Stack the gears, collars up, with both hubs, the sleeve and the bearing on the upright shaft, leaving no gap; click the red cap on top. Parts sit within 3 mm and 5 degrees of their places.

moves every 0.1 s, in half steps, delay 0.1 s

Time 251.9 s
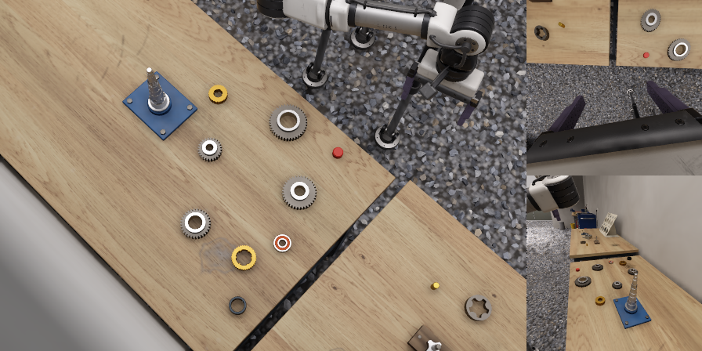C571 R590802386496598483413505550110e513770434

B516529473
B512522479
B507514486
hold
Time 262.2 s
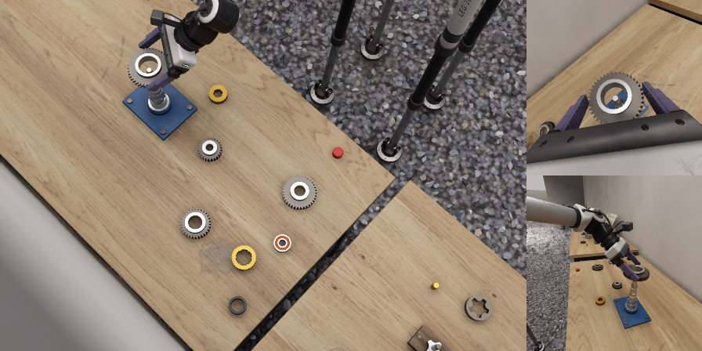C571 R442834424429568484478500598096e504774521

R502574500
R502584500e487546491
R502584500
R502576500
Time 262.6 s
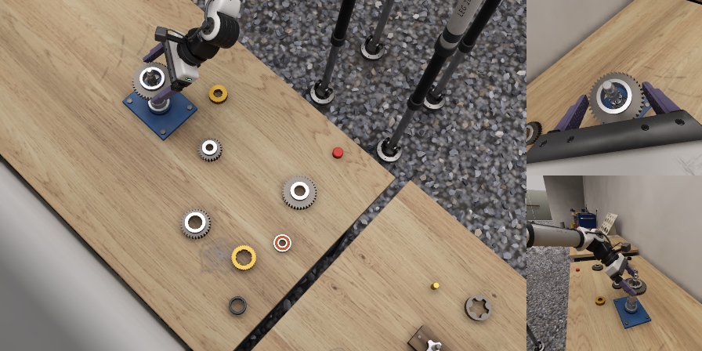C571 R442851424429568484478500598096e502784520

R502566500
R504550500
R504538500
R502528502
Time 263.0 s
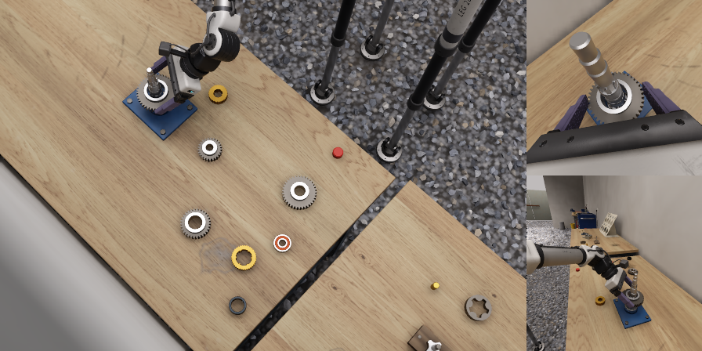C571 R442864424429568484478500597096e500794518

R502522502
R502520500
R502520500
R504524500
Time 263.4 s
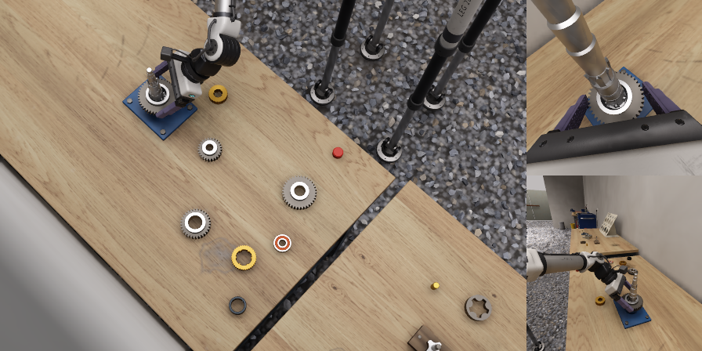C571 R442870424428568483478500598096e499798518

R504520500
R504516500
R504510500
R504504500
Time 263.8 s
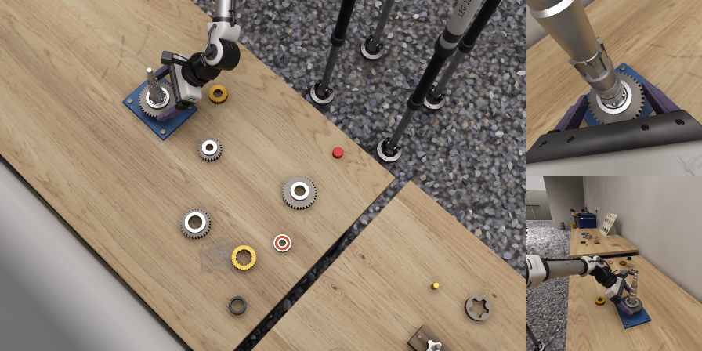C571 R442874424428568484478500598096e499801517

hold
hold
R502502500500500498513
R502500502
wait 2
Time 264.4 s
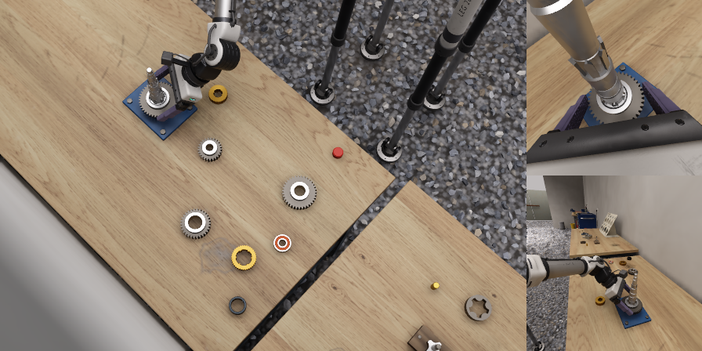C571 R442874424429568484478500597096e499801517

hold
hold
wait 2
R514492499
R532486496
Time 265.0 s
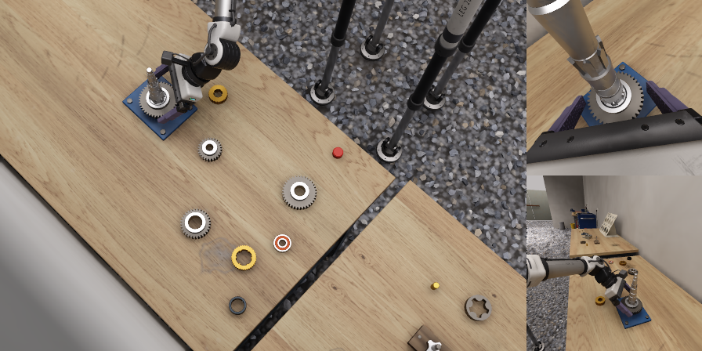C571 R442874424429568484478500597109e499801517

R549478481
R559474460
R558474431500496500500
R554476411500490500500
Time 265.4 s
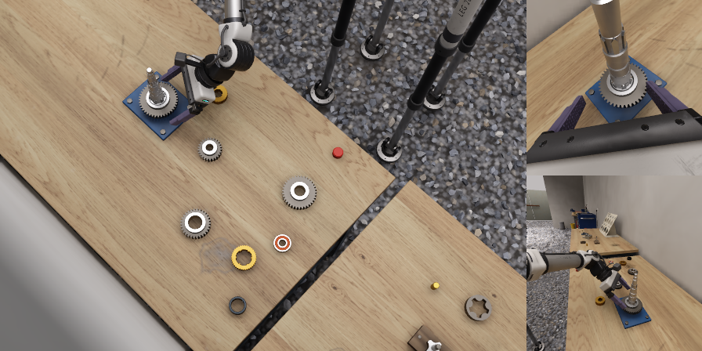C571 R451870420429568484478500597109e498799515

R548480399500484500500
R543484394500480500500
R539486392500476500500
R539488392500474498497
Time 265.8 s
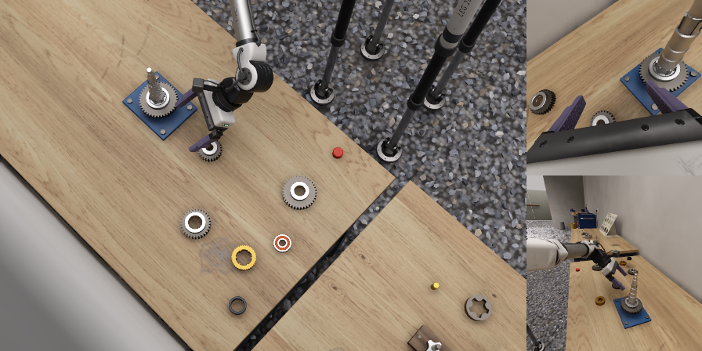C571 R462865400431568476467500595109e493800500

R541488392500472500500
R543490392500470500500e490490427
R547492393500470500500
R547492395498470500482
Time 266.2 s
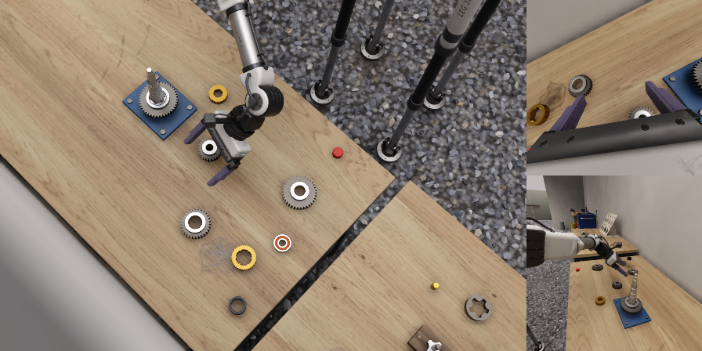C571 R471863376437569463449500586106e490799484

R550494397498470498500
R552496397500472500492
R556500399500476500500
R558504405500478500500
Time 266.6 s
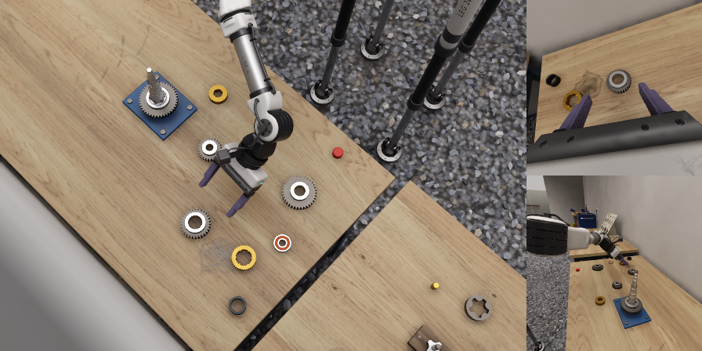C571 R482861354447569450432500573084e491799468

R555508417500484500500
R548510431500490500500
R539516448
R528518466498498500500
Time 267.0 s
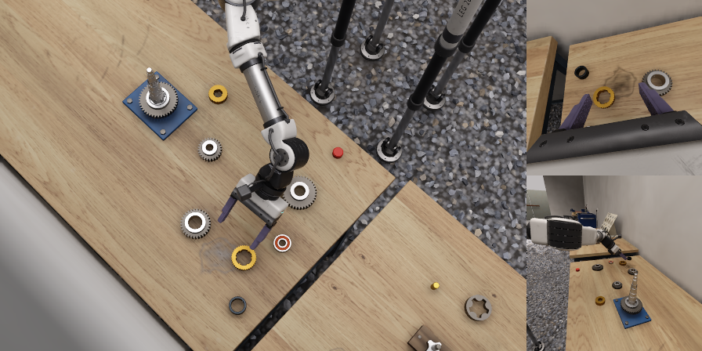C571 R495863334454569445423500564084e495802450

R517518481
R511514491
R504510496
hold
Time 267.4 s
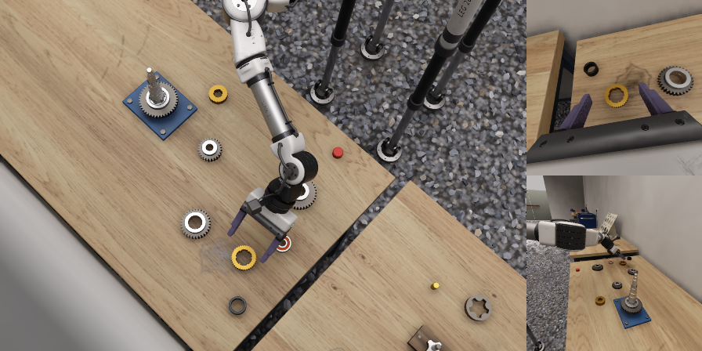C571 R498866330454569444423500564084e496805447

R500502500
hold
hold
hold
R494514494
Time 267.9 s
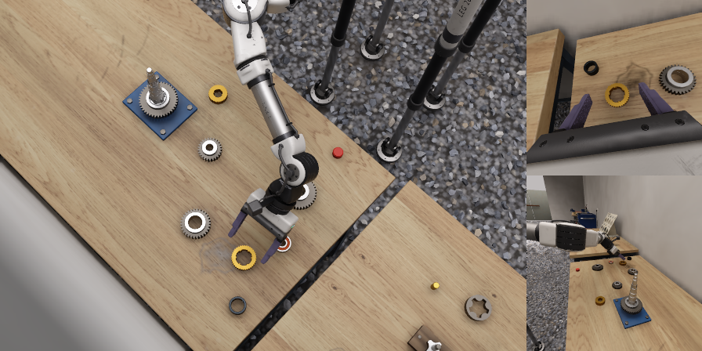C571 R498867330454569444423500564084e496805447

R489528485
R485544481e509518483
R485552483502500500500
R491546489
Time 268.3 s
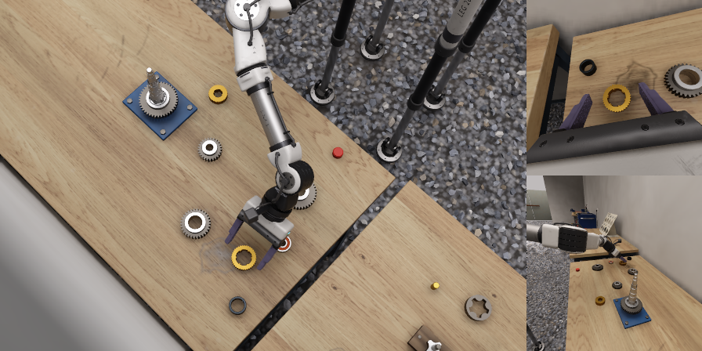C571 R496874327454569444423500564084e497808444

R496538496500500500462
R498522498
R500510500
R502504500
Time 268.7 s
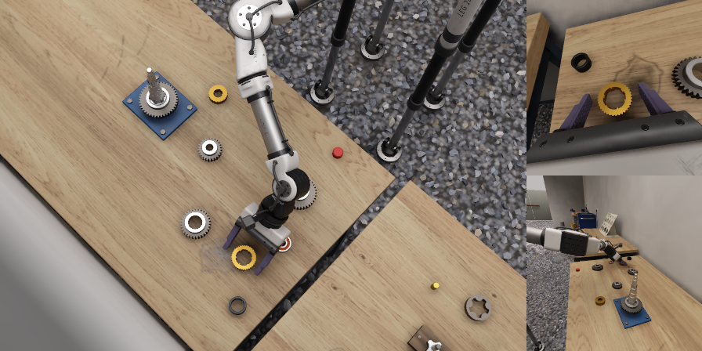C571 R495881326454569444423500564076e499812442

hold
hold
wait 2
R498486504
R493470510
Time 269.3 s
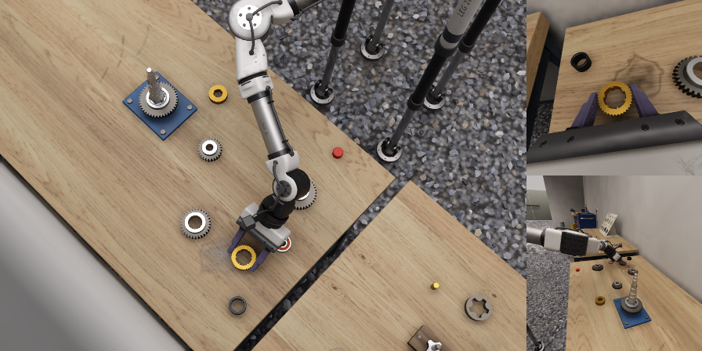C571 R495881326454569444423500564057e499812442

R484450525
R477438543
R468432558
R462434570500502500500
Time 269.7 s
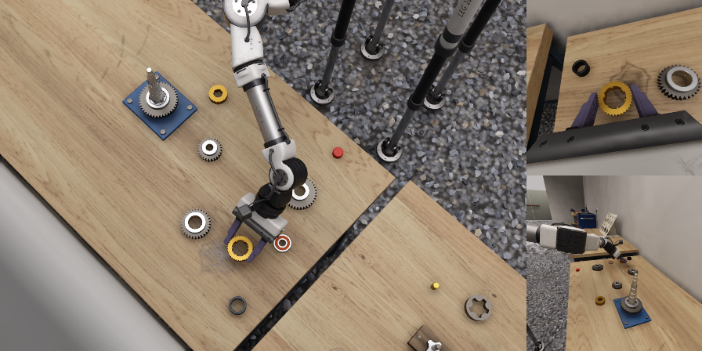C571 R492872331454569444423500564057e496807448

R457436576500504500500
R457440578500506500500
R455444579500508500500e489452581
R455446581500508500500e495454582
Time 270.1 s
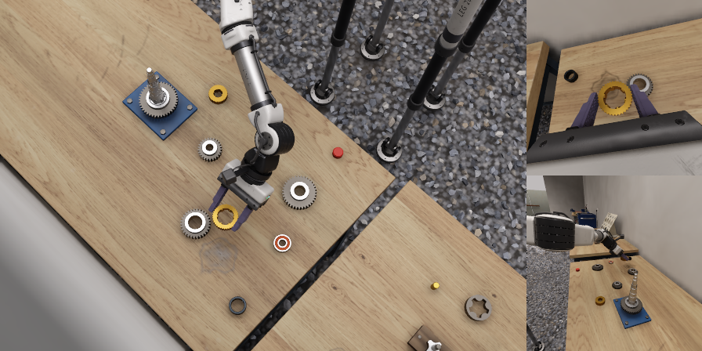C571 R484859347453569445424500565057e491797465

R455448581500506500500e501454582
R455454583500506500500
R453448583500508500500
R453452585500508500500
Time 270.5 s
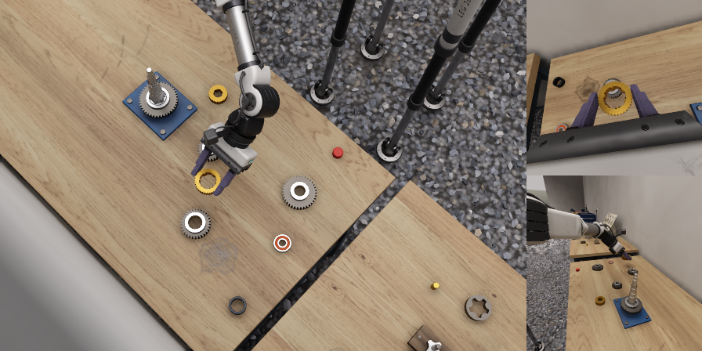C571 R474848365450569448428500569057e491788483

R453454583500508500500
R453456583500508500500
R453456585500506500500
R455458587500506502500
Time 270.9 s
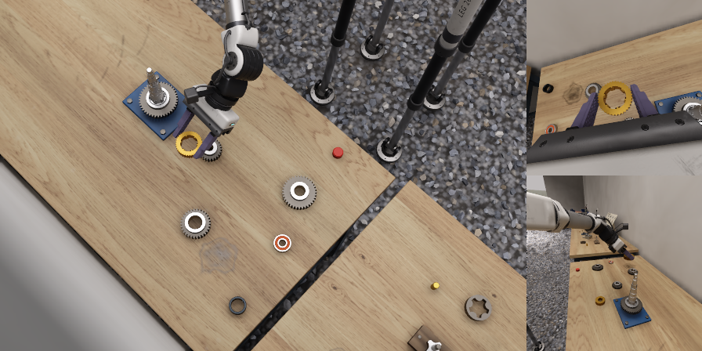C571 R464838383447569451432500573057e495780501

R453460587500506502500
R453464587500506500500e540468571
R452466589500506500500
R452472589
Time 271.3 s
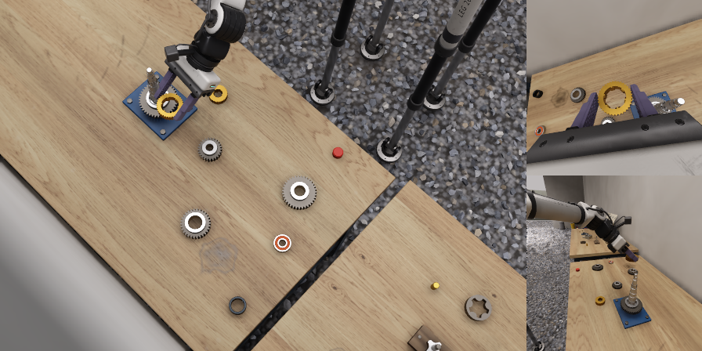C571 R454830402445569453435500576057e503774517

R457482580500502500500
R462492566
R473506548
R484516535
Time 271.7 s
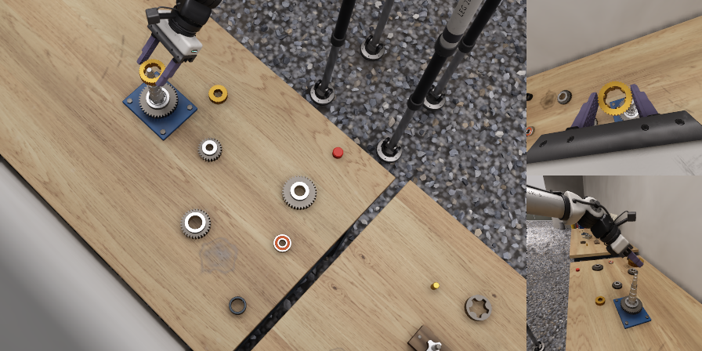C571 R444826418444569454437500577057e511772529

R491516517
R496512508
R500508502
R500504500
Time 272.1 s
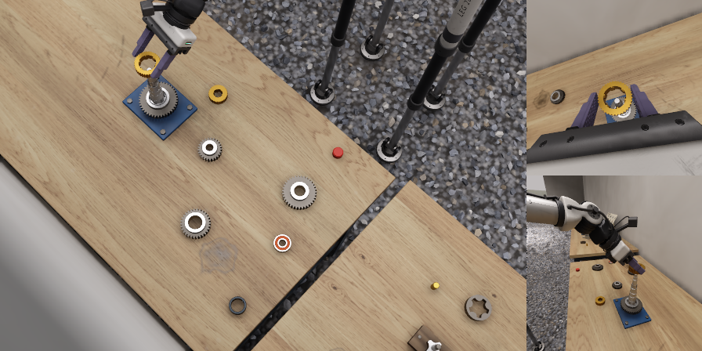C571 R442829423444569454437500577057e512774532

hold
hold
hold
R500512500
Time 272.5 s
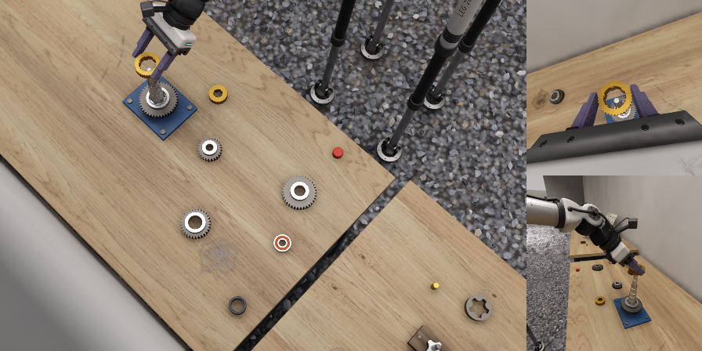C571 R442830423444569454437500577057e512775532

R500526500
R500542500e494522502
R500556500500502500500e490532499
R502570500e488546499
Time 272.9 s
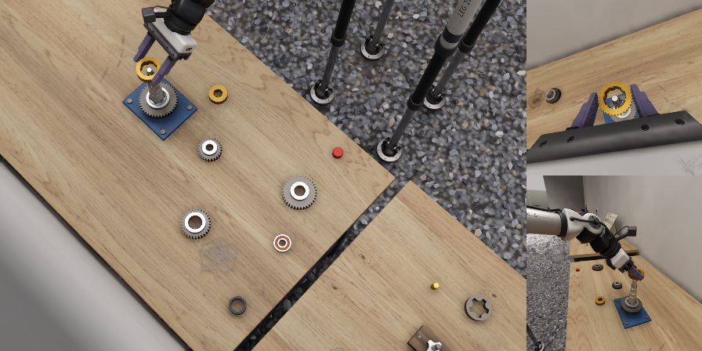C571 R442836423444569454437500577057e511778532

R502576500
R500570498
R500558500
R502544500
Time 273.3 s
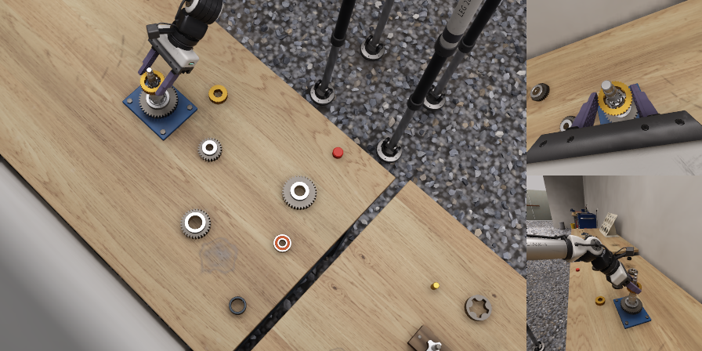C571 R442852423444569455437500578057e508788532

R502534500
R500528500
R500524500
R502524500
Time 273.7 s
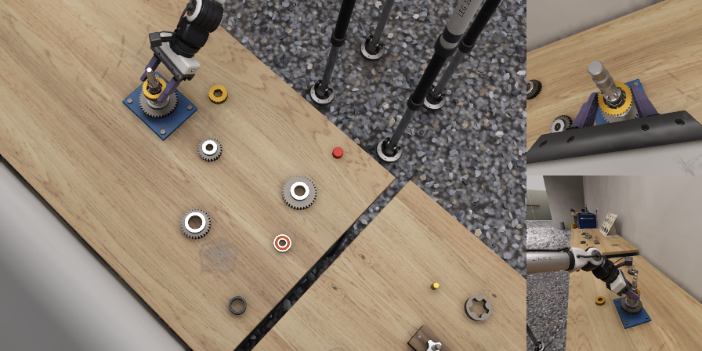C571 R442859423444569455437500578057e508795531

R500526500
R500524502
R500522502
R500518502
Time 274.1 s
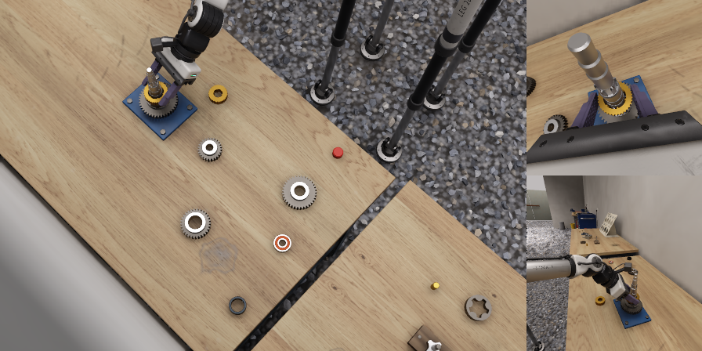C571 R442865423444569455437500578057e507799531

R500518500
R502514500
R502510500
R500504500
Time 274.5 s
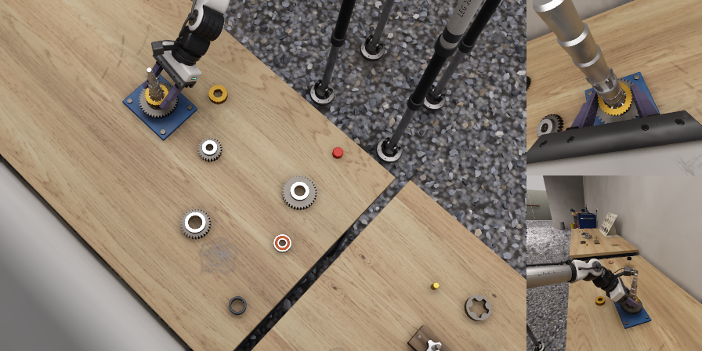C571 R442868423443569455437500578057e507802531

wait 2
R500502500500500500519
R500500500
hold
R500498500
hold
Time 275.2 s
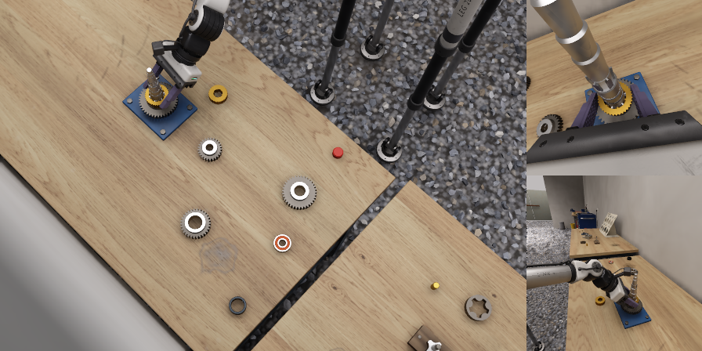C571 R442868423443569455437500578057e507802531

hold
hold
hold
R510490507
R523476509
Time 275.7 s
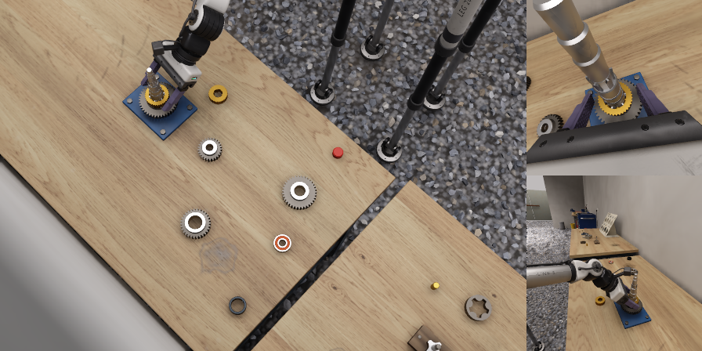C571 R442868423443569455437500578076e507802531

R542462507
R558456496500500500505
R570460472500498500500
R575466447500498500513
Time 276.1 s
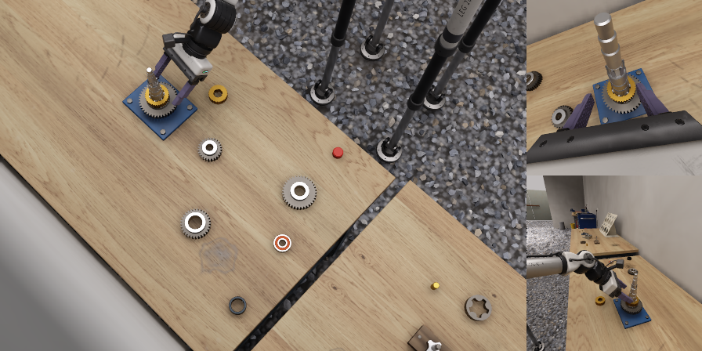C571 R450861424443569455437500578076e510798535

R571478424500498500500
R560486411500496500506
R548496403
R538500400500496500503
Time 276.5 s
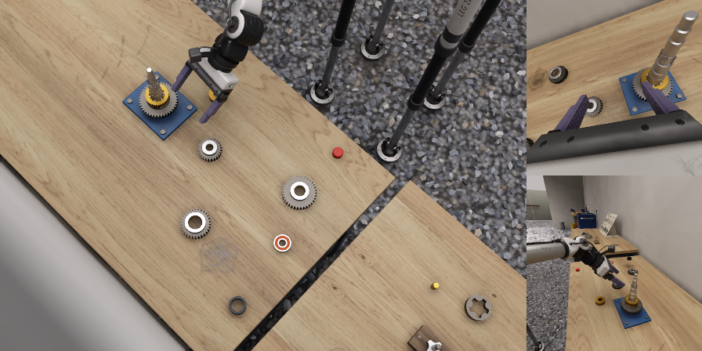C571 R465856410444569453436500577095e504798526

R528504398500496500500
R520508395500496498500
R515510395500494498500
R509514394500494500500
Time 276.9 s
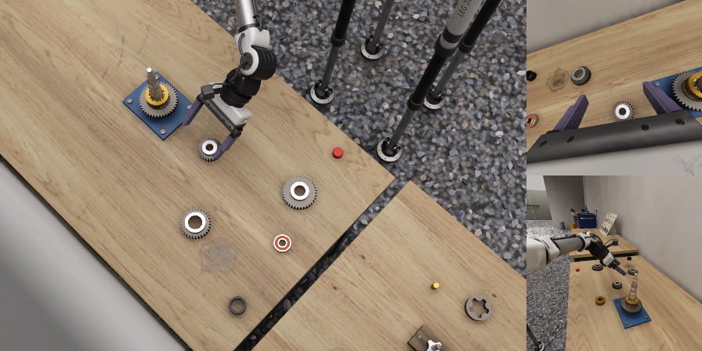C571 R472856388446569452434500575098e494802505

R501518394
R496520398500498500500
R492522409500496500500
R491522425
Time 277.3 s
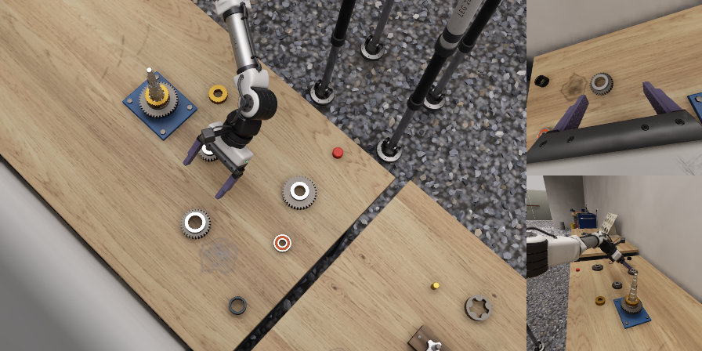C571 R472860365447569451432500573098e491805483

R489524445
R488524461
R491520477
R497516488
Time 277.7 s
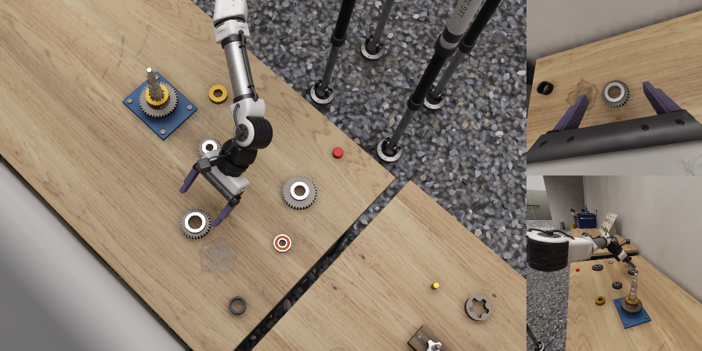C571 R470865352448569450431500572098e491809471

R498510496
hold
hold
hold
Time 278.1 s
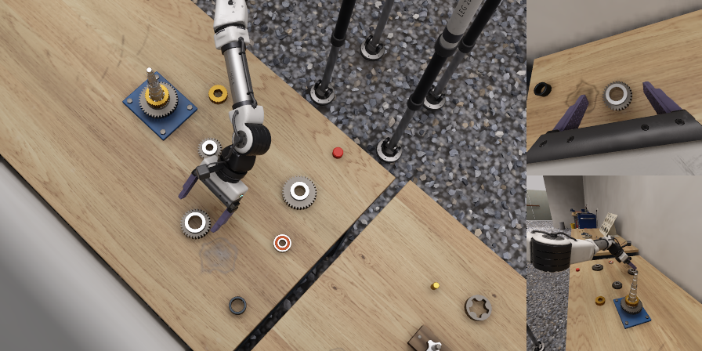C571 R470867350448569450431500572098e491810469

R494514494
R487530487
R485546485
R485552485
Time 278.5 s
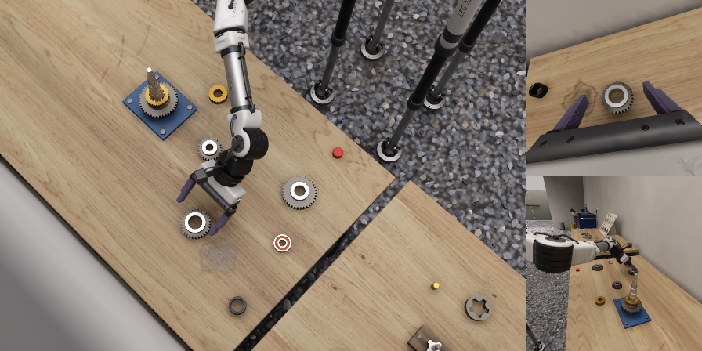C571 R468871348448569450430500572098e492812467

R489548489
R496538496500500500462
R498522500
R500510500
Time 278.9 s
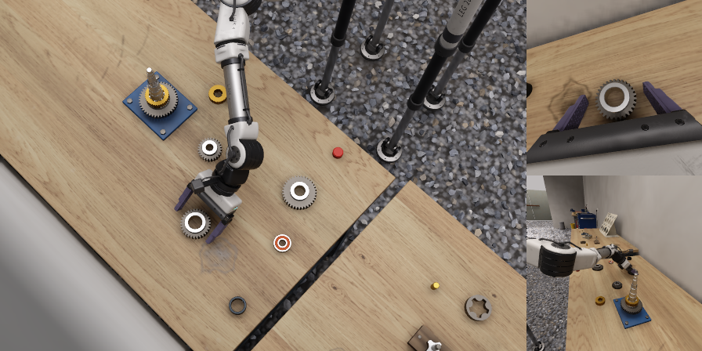C571 R466881347448569450430500572098e493818464

R500504500
hold
hold
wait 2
R498486502
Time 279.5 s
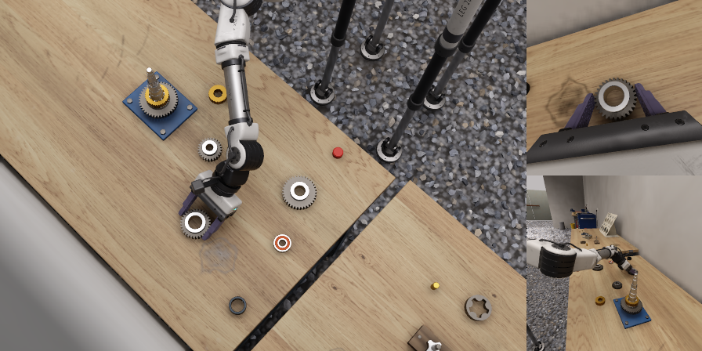C571 R466881347448569450431500572071e494819464

R498468508
R493444522
R488430537498502502500
R483426553498504502500
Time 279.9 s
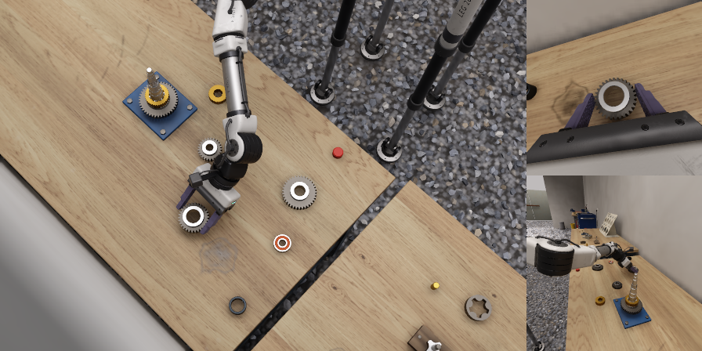C571 R465874350448569450431500572071e492815467

R480426563500506500500
R478428571500508500500
R475430575500510500500
R475432579500510500500
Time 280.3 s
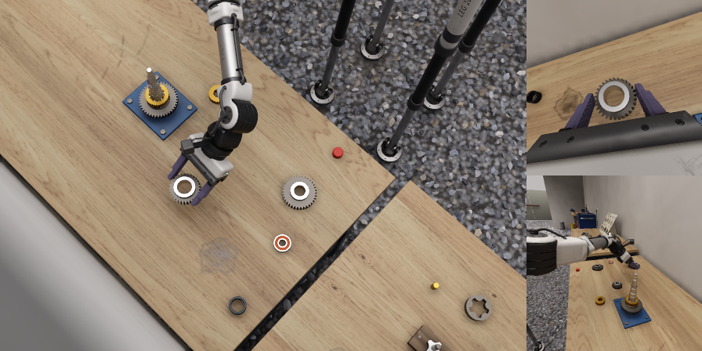C571 R461859364445569452434500576071e491806480

R475436581500512500500
R473438580500512500500
R473440582500512500500
R473442584500512500500
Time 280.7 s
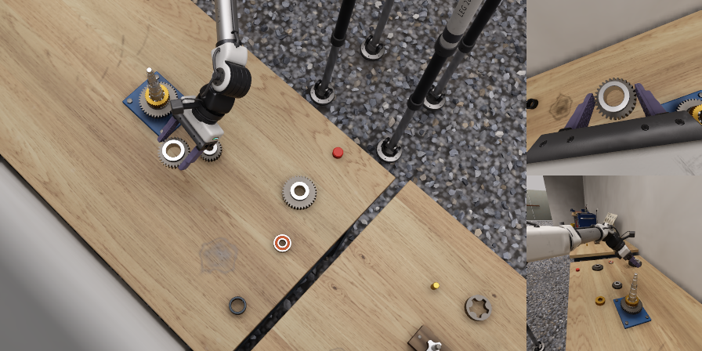C571 R455846381442569457441500581071e492798495

R473442584500512502500
R473446586500512502500
R473448586498512500500
R473452588498510500500
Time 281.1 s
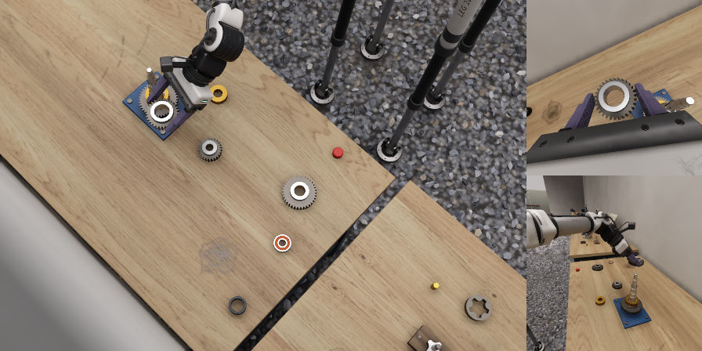C571 R449833402437569463449500586071e498790514

R473458588500508500500e536472566
R475470581e536478560
R480482569e533492552
R485500551500502500500e524504538
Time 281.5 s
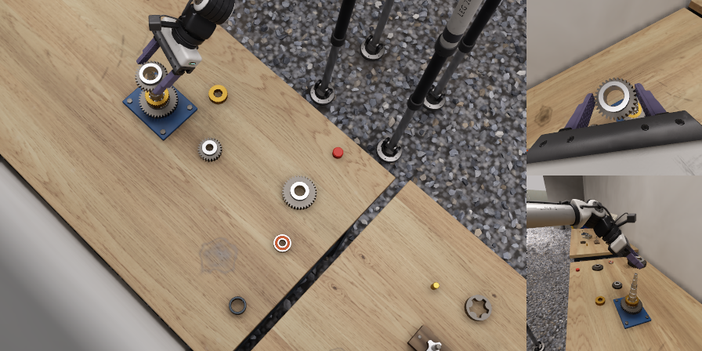C571 R444827417436569465452500588071e504786524

R490514533e515506523
R495518516
R498512506
R500506502
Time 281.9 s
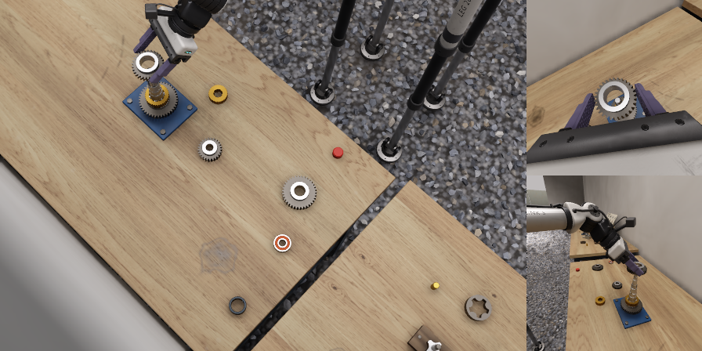C571 R442829423436569466453500588071e507787530

hold
R502500500500500502500
hold
hold
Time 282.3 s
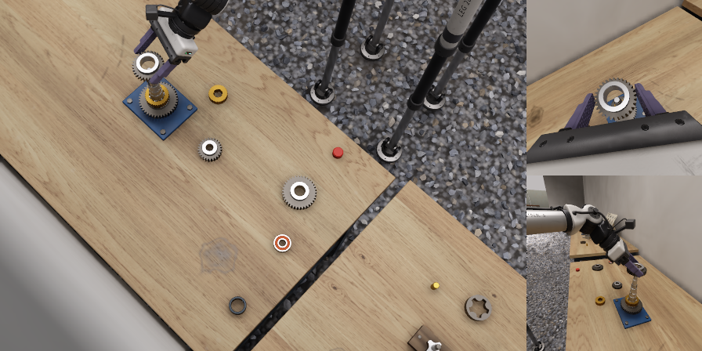C571 R442830423436569466453500588071e507788530

hold
R500508502
R500522502
R500538500
R500550500
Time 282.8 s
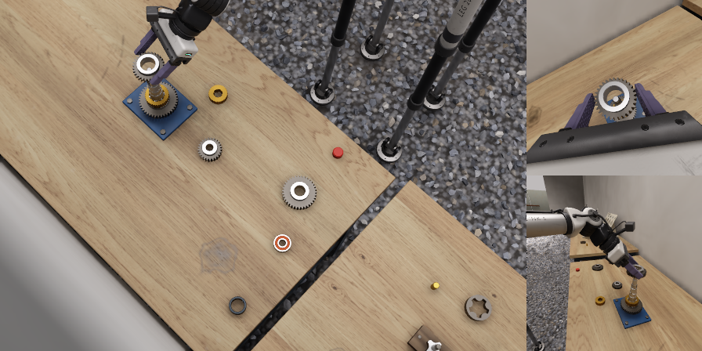C571 R442833424436569466453500588071e507790530

R502562500
R502568500
R502564500
R500552500
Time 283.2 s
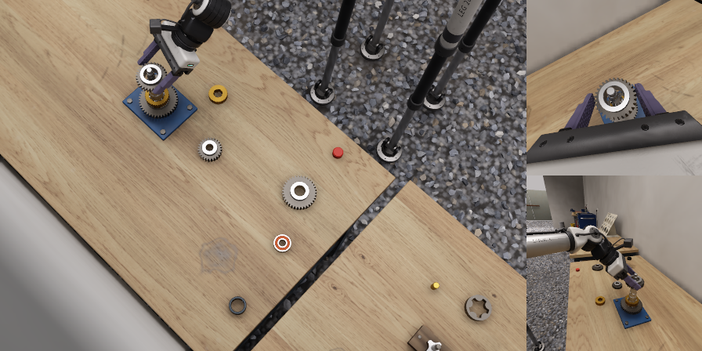C571 R442846424436569466453500588071e507798530

R502542500
R502534500
R502528500
R500524500
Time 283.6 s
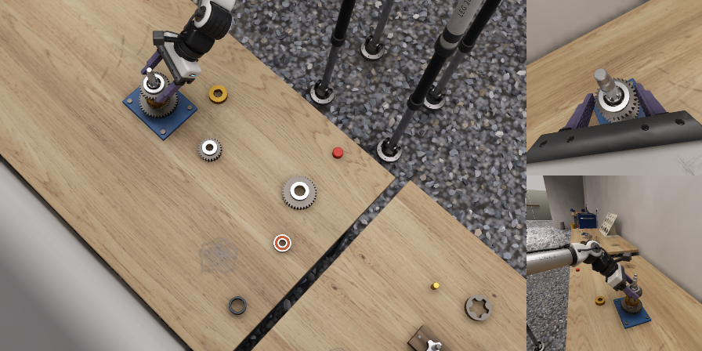C571 R442856424436569466453500588071e507804530

R502522500
R502520500
R502520500
R502520500
